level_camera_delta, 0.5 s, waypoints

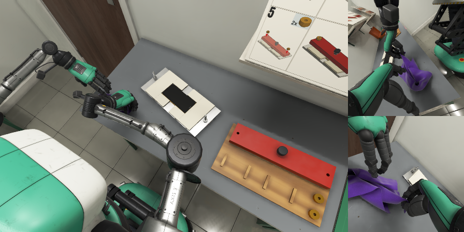R -270 725 407, 3 100 -1, 49 0 87, 0, tips 16 42 123, 22 55 125, 4 52 124, -12 50 122, -27 52 109. L -415 701 496, 3 100 3, -89 1 45, 96, tips 15 12 123, 21 -104 125, 4 -106 126, -13 -107 121, -28 -104 102. Base. Camera 783, -9 89 44, 100 10 0

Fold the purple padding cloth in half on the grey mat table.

R501495500500499500500t501512495i499491497m500497499r500499500l500499500 L500499500500499500500t500499500i500498500m500500500r500500500l500500500
